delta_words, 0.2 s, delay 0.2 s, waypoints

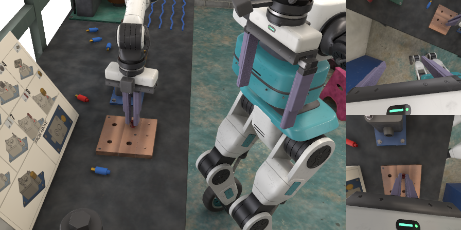R -75 689 819, 0 100 0, 97 0 -23, 12. L 197 422 577, 0 100 0, -44 0 90, 128. Base. Camera 727, 4 63 78, 100 -6 0

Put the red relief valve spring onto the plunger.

R up 11 cw 1 close 2 L right 0 B500500500
